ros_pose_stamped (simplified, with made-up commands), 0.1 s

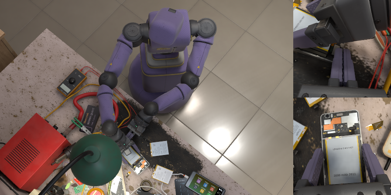R 614 -212 29, 55 44 -72, 62 -78 0, 61. L 542 -230 20, 64 -67 -38, -65 -73 19, 1. Camera 922 -162 1736, -32 2 -95, 8 100 0
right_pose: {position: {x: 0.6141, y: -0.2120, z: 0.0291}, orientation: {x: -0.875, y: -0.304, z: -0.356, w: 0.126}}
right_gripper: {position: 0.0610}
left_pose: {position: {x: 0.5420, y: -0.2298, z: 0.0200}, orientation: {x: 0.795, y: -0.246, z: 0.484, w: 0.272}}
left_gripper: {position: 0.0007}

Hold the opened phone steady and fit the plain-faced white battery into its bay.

right_pose: {position: {x: 0.6143, y: -0.2121, z: 0.0286}, orientation: {x: -0.876, y: -0.303, z: -0.356, w: 0.122}}
right_gripper: {position: 0.0547}
left_pose: {position: {x: 0.5420, y: -0.2294, z: 0.0186}, orientation: {x: 0.796, y: -0.245, z: 0.481, w: 0.272}}
left_gripper: {position: 0.0053}
